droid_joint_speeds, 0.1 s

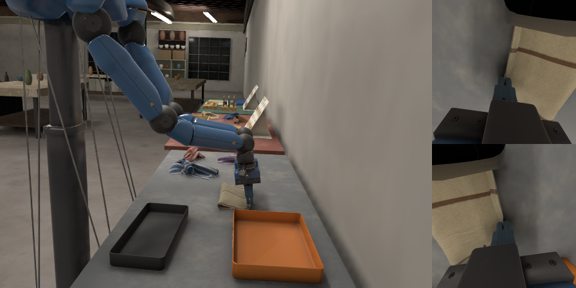R joints -23 31 48 -3 -72 -66, 592 -13 821, 14 0 -99, 99 0 14, 2. L joints -11 23 60 -1 -76 -79, 592 123 821, 14 0 -99, -99 0 -14, 2. Torso joints 768. Base. Camera 517 -1359 1342, -4 97 -22, 100 5 4

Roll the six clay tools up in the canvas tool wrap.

[0.01, -0.01, 0.15, 0.01, -0.14, -0.02, 0.80, 0.01, 0.02, 0.10, 0.00, -0.12, -0.02, 0.78, 0.000, 0.000, 0.000, 0.00]
